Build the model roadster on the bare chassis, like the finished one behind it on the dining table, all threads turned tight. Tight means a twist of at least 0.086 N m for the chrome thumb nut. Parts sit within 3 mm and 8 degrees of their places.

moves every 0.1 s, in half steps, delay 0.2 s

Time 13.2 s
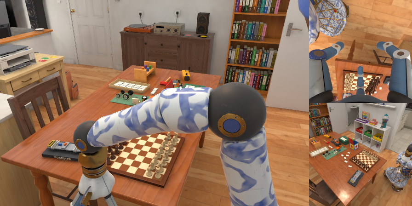C527 R460636363500600500423500564090t500447647i546526647m454526647e529542335

B513520484
B518526478
B523533473
B527538469
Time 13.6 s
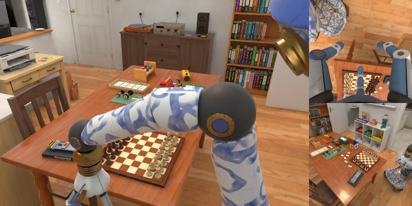C527 R454636366500600500425500566090t500447647i546526647m454526647e521542335

B530543464
B533547461
B535550458
B537553456
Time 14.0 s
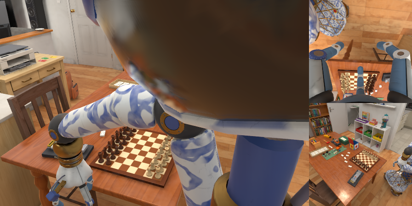C527 R438636375500600500432500574090t500447647i546526647m454526647e500542338

B539555454
B540556453
B540556453
B540555454
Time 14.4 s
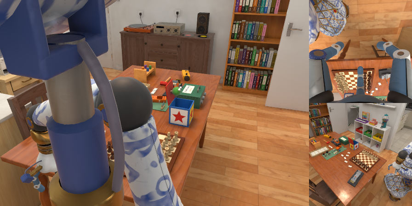C527 R418636389500600500443500582090t500447647i546526647m454526647e474542344

B538553455
B536551457
B534548460
B531544464
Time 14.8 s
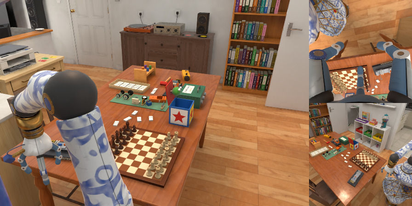C527 R400636407500600500456500590090t500447647i546526647m454526647e450542354

B527539468
B523534472
B519528477
B514522482
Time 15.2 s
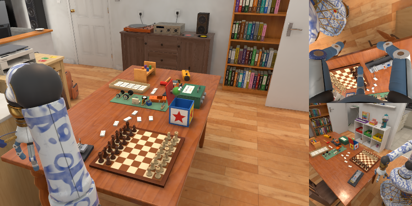C527 R388636422500600500465500594090t500447647i546526647m454526647e432542364

B510515488
B505508494
hold
hold
